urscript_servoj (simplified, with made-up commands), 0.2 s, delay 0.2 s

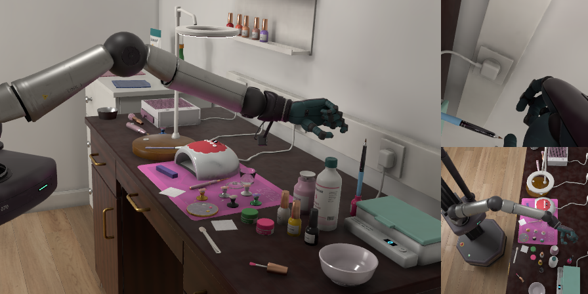R joints -48 67 -5 44 79 -38 -143, 738 474 186, 85 -48 -23, 51 86 8, 21, tips 17 22 107, 17 71 107, 7 44 74, -10 40 66, -21 39 60. Torso joints 569. Camera 868 -809 546, -31 90 -31, 94 33 4
servoj([-0.8454, 1.1747, -0.0871, 0.7758, 1.3798, -0.6675, -2.4903])
rq_move(200)
set_thumb([0.017, 0.022, 0.107])
set_index([0.017, 0.071, 0.107])
set_middle([0.007, 0.044, 0.074])
set_ring([-0.010, 0.040, 0.066])
set_little([-0.021, 0.039, 0.060])
set_torso([0.569])

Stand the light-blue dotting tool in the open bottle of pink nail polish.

halt
